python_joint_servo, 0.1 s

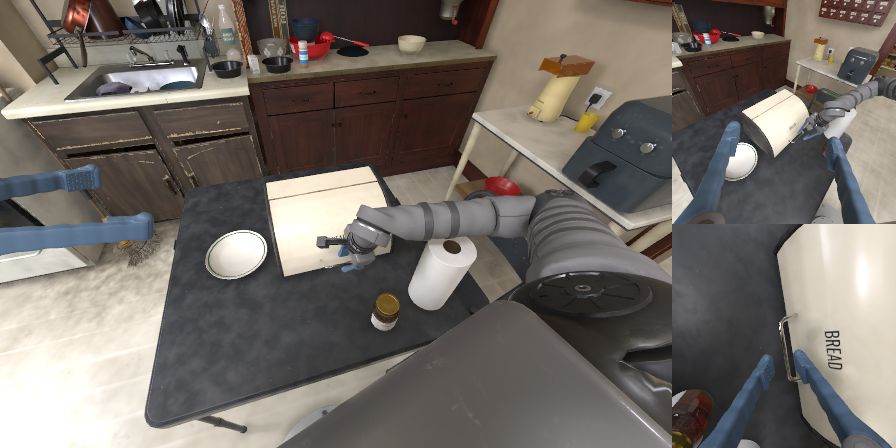R joints 44 63 -70 128 -164 89 -38, 445 -270 805, 35 2 -93, 91 -22 34, 29. L joints 62 61 -35 136 -103 68 -15, 432 89 1209, 37 -81 -45, -92 -39 -5, 124. Camera 89 -38 1426, 59 -33 -74, -49 -87 0
right.servo_j([0.762, 1.100, -1.223, 2.230, -2.858, 1.548, -0.655])
right.gripper.move(0.029)
left.servo_j([1.085, 1.057, -0.607, 2.371, -1.793, 1.187, -0.255])
left.gripper.move(0.124)

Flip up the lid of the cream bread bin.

right.servo_j([0.781, 1.064, -1.294, 2.146, -2.860, 1.465, -0.622])
right.gripper.move(0.024)
